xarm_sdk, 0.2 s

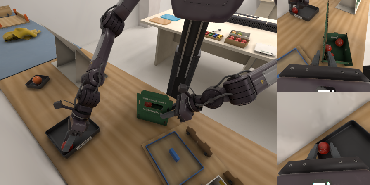R 685 -386 834, 66 -24 -71, -64 -67 -37, 40. L 446 -50 886, 1 -71 -71, -100 -2 0, 24. Base. Camera 848 -42 1373, -69 -22 -69, -32 95 2
right.set_servo_cartesian([684.6, -385.6, 833.6, -152.3, -36.9, -61.4])
right.set_gripper_position(311)
left.set_servo_cartesian([446.2, -50.3, 886.0, -179.9, -45.0, -89.0])
left.set_gripper_position(185)
base.move(0.0, 0.0, 0.0)

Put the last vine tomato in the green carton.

right.set_servo_cartesian([684.6, -385.5, 833.7, -152.3, -36.9, -61.4])
right.set_gripper_position(304)
left.set_servo_cartesian([446.3, -50.2, 886.0, -179.9, -45.0, -89.0])
base.move(-0.1, 0.0, 0.0)
